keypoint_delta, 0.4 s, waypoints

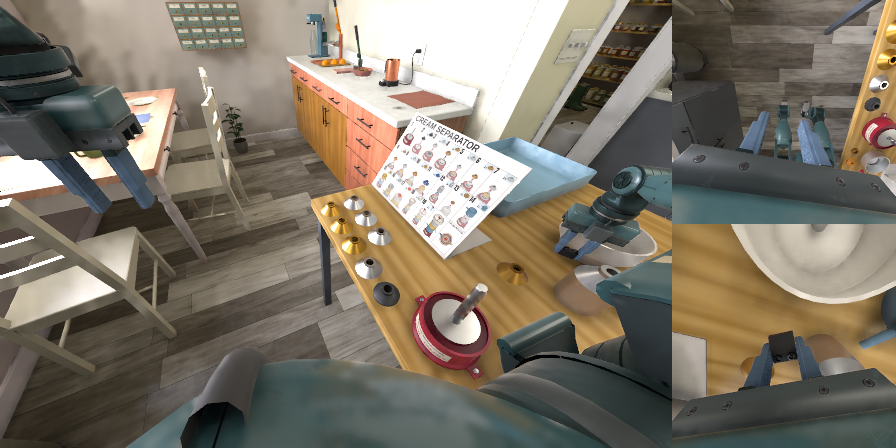R 602 460 381, 0 100 0, 79 0 -61, 31. L -272 178 232, -1 100 0, 98 1 19, 41. Base. Head -20 44. Camera 1338, 0 69 72, 100 0 0

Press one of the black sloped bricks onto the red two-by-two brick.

R441427492523500480475500518 L500500500 B500500500
